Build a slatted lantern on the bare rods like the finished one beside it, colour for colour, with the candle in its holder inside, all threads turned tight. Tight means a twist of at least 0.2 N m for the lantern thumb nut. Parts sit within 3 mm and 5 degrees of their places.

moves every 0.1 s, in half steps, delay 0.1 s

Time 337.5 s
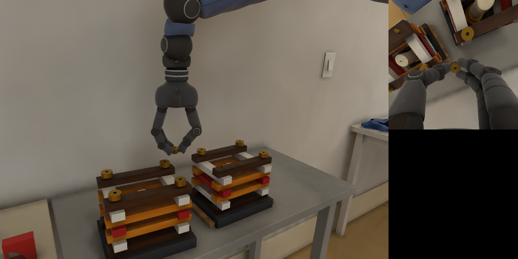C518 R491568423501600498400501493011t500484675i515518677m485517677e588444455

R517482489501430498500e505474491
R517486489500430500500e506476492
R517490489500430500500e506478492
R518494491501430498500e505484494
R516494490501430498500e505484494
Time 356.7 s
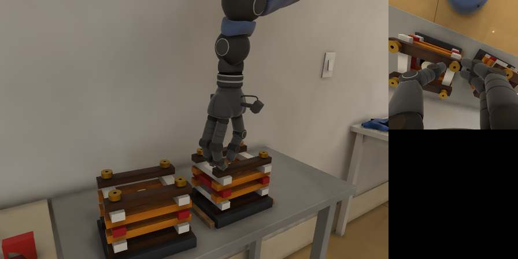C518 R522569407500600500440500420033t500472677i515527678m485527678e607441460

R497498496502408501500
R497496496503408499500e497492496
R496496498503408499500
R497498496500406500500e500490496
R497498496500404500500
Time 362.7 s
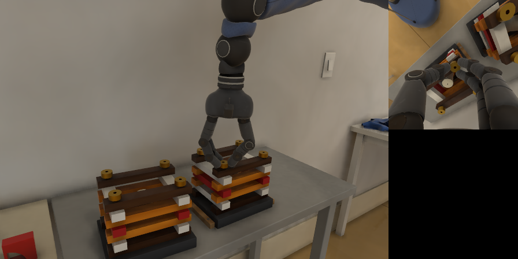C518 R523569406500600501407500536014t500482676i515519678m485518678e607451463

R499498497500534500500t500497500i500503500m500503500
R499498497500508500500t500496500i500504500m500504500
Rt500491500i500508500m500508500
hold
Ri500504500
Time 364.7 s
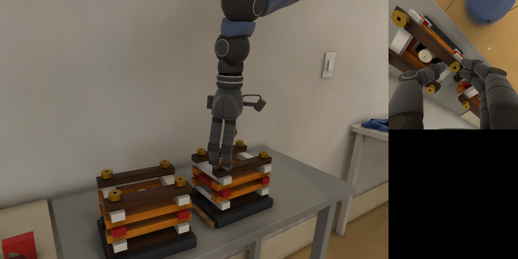C518 R522569407500600500478500402033t500472676i515527678m485527678e606441459

R499496497502404501500e500492496
R497498496502404501500
R497498496503404499500e495488493
R497498496501406498500
R498496495500406500500e498490495
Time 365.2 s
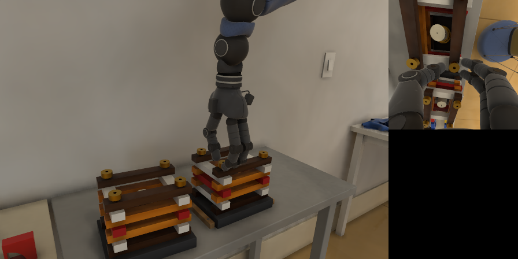C518 R521569407500600500563500423033t500472676i515527678m485527678e606439458

R500498496502404501500
R500496496502404501500
R498496495500404500500e499488493
R498498495500404500500
R501498494502404501500
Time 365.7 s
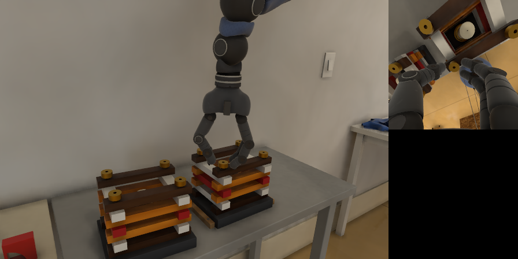C518 R521569406500600500599500511033t500472676i515527678m485527678e604434455

R501498494502406501500e498490495
R502496496502406501500
R503496495500404500500e499488493
R503498495501404498500
R502498496502404501500
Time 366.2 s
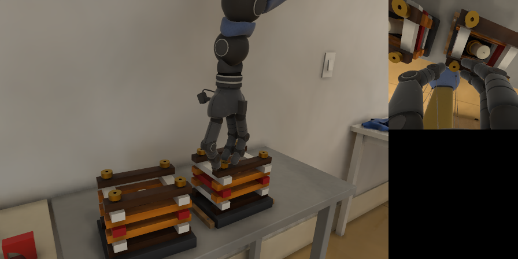C518 R522569405500600500561500579033t500472676i515527678m485527678e604431454

R502498496502404501500t500502500i500498500m500497500e503490495
R504498497500404500500t500510500i500490500m500489500
R502496496501406498500t500505499i500496499m500496499e501486494
R503498499500418500500t500502500i500498500m500497500
R502500496500440500500t500504500i500496500m500496500
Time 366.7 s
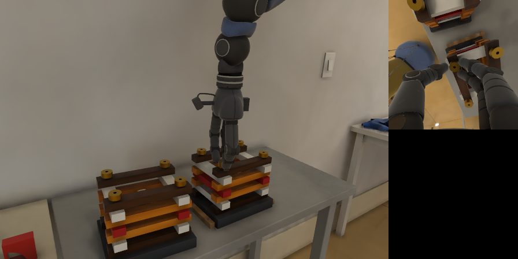C518 R522569405500600500477500597020t500478676i515521677m485521678e603427451

R502502496500464500500t500511497i500492498m500490498
Rt500502500i500498500m500497500
R499498497500520500500t500502499i500498499m500497499e505526516
R499498497500562500500t500509496i500492497m500492497e507544526
R499498497500586500500t500518492i500486495m500486494
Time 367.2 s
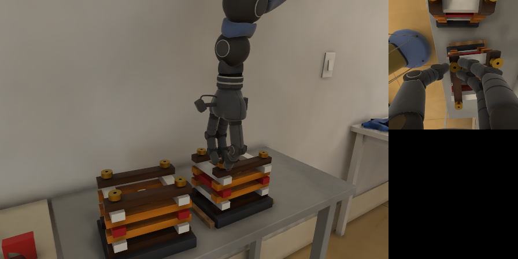C518 R522569405500600500467500594015t500481676i515519677m485518678e604428452

R497498496500594500500m500486494
R497498496500594500500t500518493i500487496
R498498499500594500500t500517493m500487495e503516508
R498498499500594500500t500516493
R498498499500594500500t500516493i500488495m500488495
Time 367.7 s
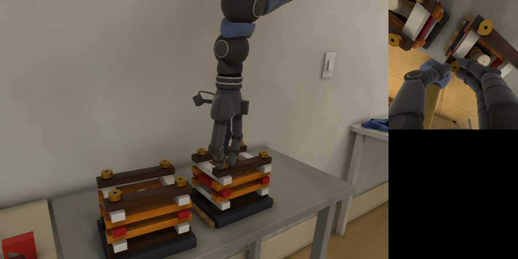C518 R521569405500600500552500586011t500483675i515516677m485516677e604435456

R500498500500596500500t500515494i500489496m500489496e504518509
R500498500500598500500t500514494i500490496
R500498500500598500500m500490496e504516509
R500498500498598499500t500513495i500491497
R502498501498598499500m500491497e505514507
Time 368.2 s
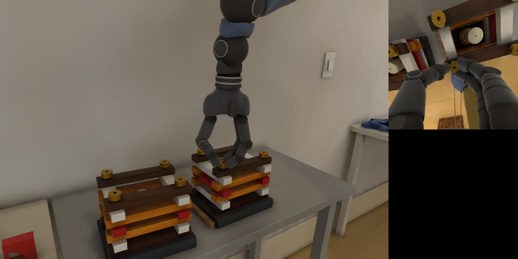C518 R521569406500600500600500502011t500482675i515516677m485516677e605440458

R502498501500598500500
R502498501500598500500t500513495
R503498499500596500500t500512495i500492497e504518509
R504498500500592500500e503506504
R504498500498590499500t500511496m500492497e504494497
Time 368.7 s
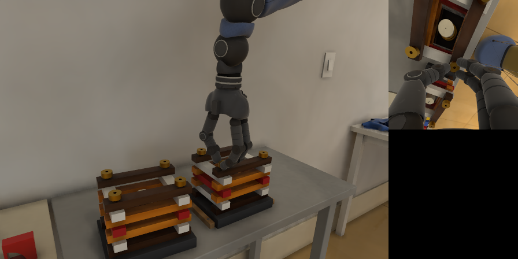C518 R521569406499600500570501428011t500482675i515516677m485516677e606443460

R504498500498590499500
R505498498500592500500i500493497e504510505
R505498498500594500500
R504498497498594499500
R504498497498594499500e505516507
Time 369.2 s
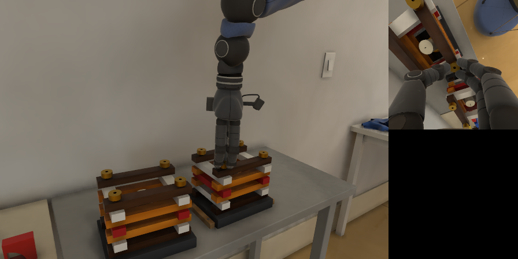C518 R522569407499600500490500400012t500482675i515517677m485516678e607443460

R505498496500594500500
R505498496500592500500e503514506
R503498495498592499500
R503498495498594499500e503516506
R503498495500594500500
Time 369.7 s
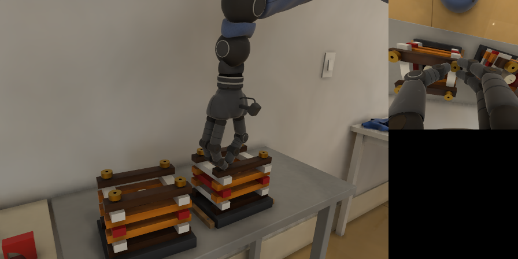C518 R522569406500600500417500444011t500483675i515518677m485517678e607447462

R501498494500594500500t500509496e503514506
R501498494500594500500t500507497i500493498m500492497
R501498494500594500500t500503499i500497499m500497499e502512505
R501498494499594502500t500499500i500501500m500501500
R500498496499572502500t500498500i500502500m500502500
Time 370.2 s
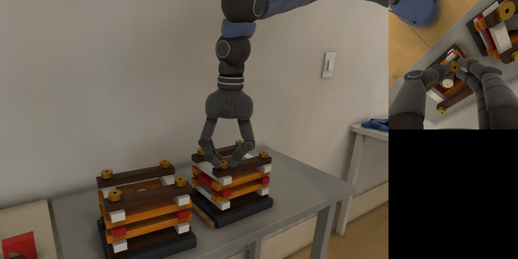C518 R523569406500600501404500529013t500482675i515518677m485517678e607449463

R499498497498534499500t500497500i500503500m500503500
Rt500496500i500504500m500504500
Rt500492500i500508500m500508500
R502498496502500501500t500493501i500508501
Ri500504501
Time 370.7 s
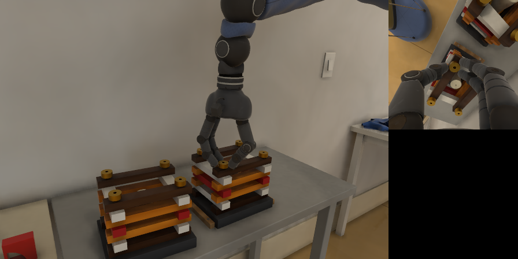C518 R523570405500600500414500551028t500474676i515526678m485525678e607451463

Rt500497501
R499498497500492500500e501496498
R499496497500476500500
R501496498500452500500
R500496500500424500500
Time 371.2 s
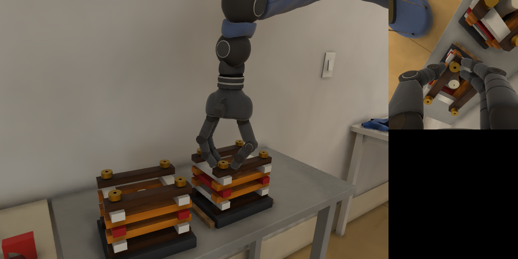C518 R523569406500600500408500540032t500472677i515527678m485527678e607450463

R500496500500408500500e504492497
R500496500502406501500
R498496499502404501500e500490496
R498498499503404499500
R498498499503404499500e499492497
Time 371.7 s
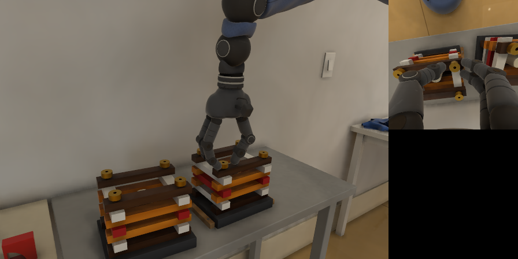C518 R522569406500600500410500456033t500472677i515527678m485527678e607447462

R498498499500404500500
R498498499500404500500e502490496
R496498498502406501500
R497496496502404501500
R497498496503404499500e499490497
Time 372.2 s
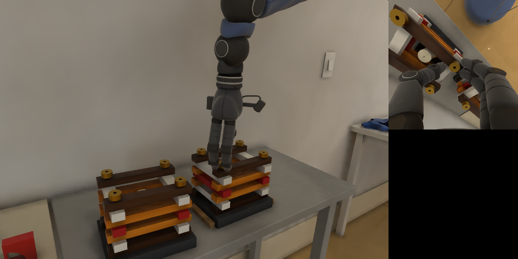C518 R522569407500600500479500402033t500472677i515527678m485527678e607444461

R497498496503404499500
R498496495500406500500e499486493
R498496495500406500500
R499496497502404501500
R500498496502404501500e500490496
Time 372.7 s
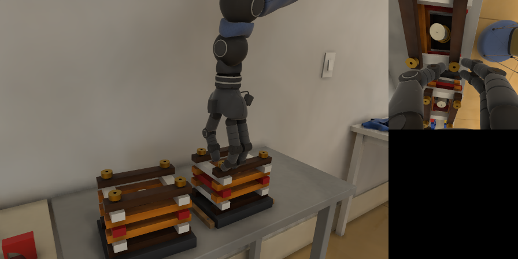C518 R521569406500600500563500423033t500472677i515527678m485527678e605440459

R500498496500404500500
R499496493501404498500
R501498494502404501500e498490495
R500498496502404501500
R500496496500404500500
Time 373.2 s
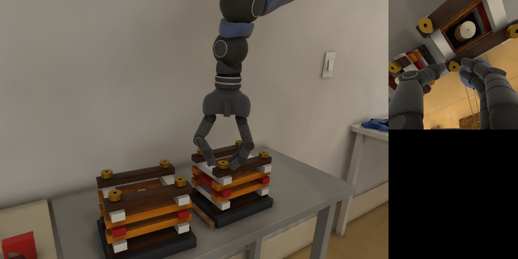C518 R521569406500600500600500503033t500472677i515527678m485527678e604437457

R503498495500404500500e501490494
R503498495502406501500
R502496496502404501500
R502496496501404498500e502488496
R504498497501404498500
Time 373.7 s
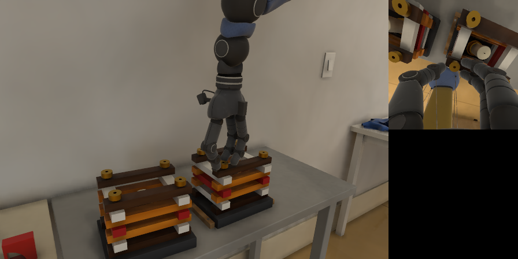C518 R522569405500600500560500580033t500472677i515527678m485527678e604433455

R502498496502404501500t500503500i500496500m500497500e501488494
R502498496502404501500t500505500i500494500m500495500
R504496497500406500500t500505500e503488495
R504500497500420500500t500505500i500494500m500495500
R501502498500442500500t500505500i500494500m500495500
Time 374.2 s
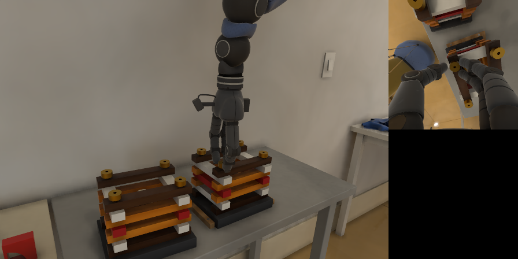C518 R522569405500600500475500597023t500476677i515522678m485523678e603429453

R501502498500468500500t500505500i500494500m500495500
Rt500505500i500500499m500495500
R502498496500524500500t500501500i500501499m500495500e505532516
R500498496500564500500t500501500i500496499m500499500e509548527
R497498496500588500500t500512495i500486496m500491496
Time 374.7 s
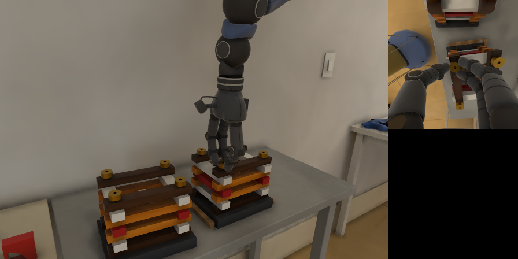C518 R522570405500600500469500595015t500481677i515520678m485518679e604431454

R497498496500596500500t500523489i500478492m500483492
R497496496500596500500t500530484i500475489m500478490e502518510
R499496497500596500500
R499496497500596500500e504516509
R498496499498596499500
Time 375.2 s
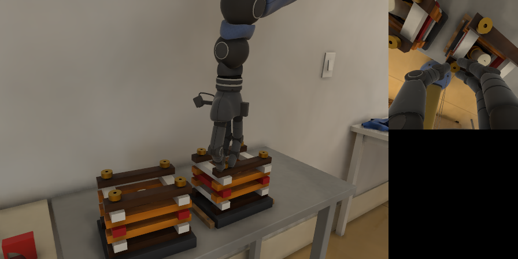C518 R522570405500600500555500584010t500483676i515516678m485515677e604437457

R498496499498596499500e504518509
R500494500500596500500
R500496500500594500500e505514507
R500496500500594500500
R500494500500596500500e507514508
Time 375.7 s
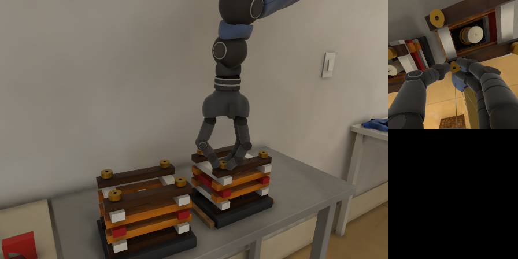C518 R521570406500600500600500510010t500482676i515516678m485515677e604441459

R502494501500596500500
R503496499500594500500e507500504
R503496499499592502500e507494499
R503494499500592500500
R503494499500594500500e507514508
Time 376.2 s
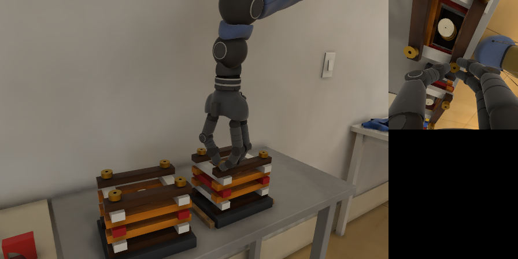C518 R521570406500600500564500423010t500482676i515516678m485515677e605443460

R504494500500594500500
R505494498500596500500e509516509
R505494498500596500500
R504494497500596500500e508512506
R505494496500596500500
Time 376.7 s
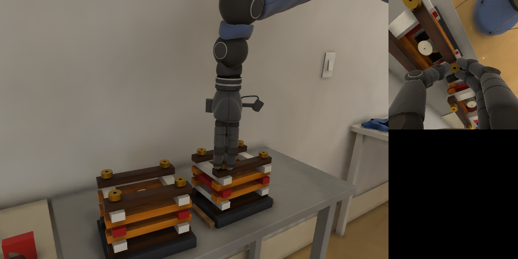C518 R522570407500600500488500401010t500483676i515516678m485515677e606446461

R505494496500596500500e506510505
R505494496500594500500
R505494496500588500500
R505494496500572500500e506510505
R503494495500556500500
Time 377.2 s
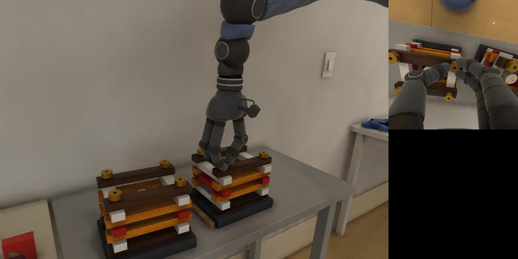C518 R522570406500600500414500448011t500483676i515516678m485516677e607449463

R503494495500548500500
R502494496500542500500
R502494496500524500500
hold
hold
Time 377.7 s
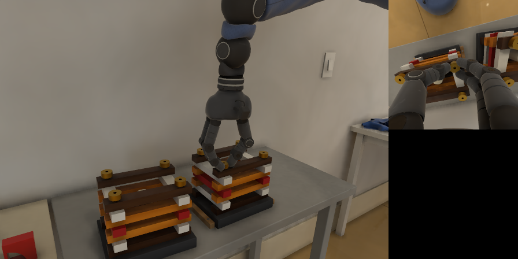C518 R523570406500600500403500474011t500483676i515516678m485516677e607451463

R500494496500512500500e498476490
R500494496500524500500e498462486
R500494496500528500500
R500494496500526500500
R501494498500518500500
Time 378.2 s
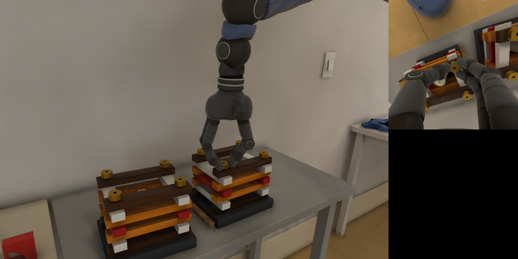C518 R523570406500600500401500490011t500483676i515516678m485516677e607446461

hold
hold
R500494496501512498500e500496500
R500494496500524500500
R500494496500530500500
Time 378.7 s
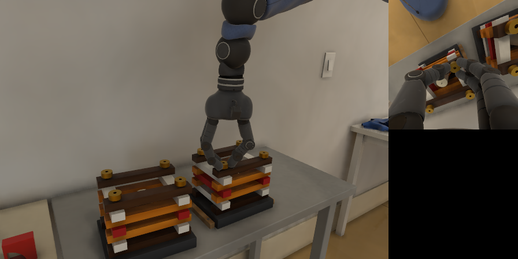C518 R523570406500600500400500500011t500483676i515516678m485516677e607446461

R502494496500528500500
R502494496500518500500
hold
hold
R502494496501514498500i500477491m500478490
